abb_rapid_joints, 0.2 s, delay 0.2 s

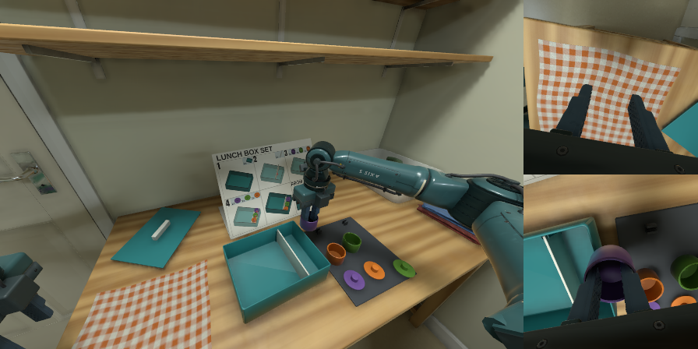R joints 83 55 -80 102 -93 95 37, 465 -268 118, 0 0 -100, 16 -99 0, 23. L joints 145 73 -143 133 -79 81 -35, 323 300 148, 1 0 -100, 100 5 1, 42. Torso joints 326. Base. Camera 117 -23 500, 84 -22 -49, -26 -97 0
T_ROB_R: MoveAbsJ [82.7,54.7,-79.7,101.6,-93.3,94.9,37.1], vmax, fine, tool0;
T_ROB_R: g_MoveTo 23.2;
T_ROB_L: MoveAbsJ [145.3,72.9,-142.8,132.6,-79.2,81.2,-35.0], vmax, fine, tool0;
T_ROB_L: g_MoveTo 42.4;
Set_torso [326.4];
Set_base [0.0,0.0,0.0];

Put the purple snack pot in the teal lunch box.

T_ROB_R: MoveAbsJ [84.3,46.8,-81.6,99.3,-93.1,94.5,42.8], vmax, fine, tool0;
T_ROB_R: g_MoveTo 25.5;
T_ROB_L: MoveAbsJ [145.4,72.9,-142.8,132.6,-79.1,81.2,-35.0], vmax, fine, tool0;
